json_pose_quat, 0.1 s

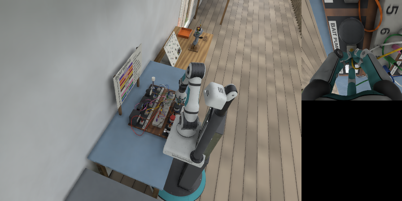R 198 -373 871, 0 0 -100, 59 -81 0, 1, tips 0 -7 144, 9 -2 145, 6 7 145, -5 7 145, -8 -2 145. Base. Camera 70 810 2196, 21 -62 -76, -93 -37 4
{"arm": {"position": [0.198, -0.373, 0.871], "rotation": [0.000, 0.950, 0.312, 0.001], "gripper": 0.001, "thumb": [0.000, -0.007, 0.144], "index": [0.009, -0.002, 0.145], "middle": [0.006, 0.007, 0.145], "ring": [-0.005, 0.007, 0.145], "little": [-0.008, -0.002, 0.145]}, "base": [0.000, 0.000, 0.000]}

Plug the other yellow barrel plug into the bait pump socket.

{"arm": {"position": [0.197, -0.373, 0.873], "rotation": [-0.001, 0.950, 0.312, 0.000], "gripper": 0.036, "thumb": [0.000, 0.019, 0.122], "index": [-0.028, 0.009, 0.107], "middle": [-0.017, -0.023, 0.108], "ring": [0.018, -0.025, 0.106], "little": [0.029, 0.009, 0.107]}}
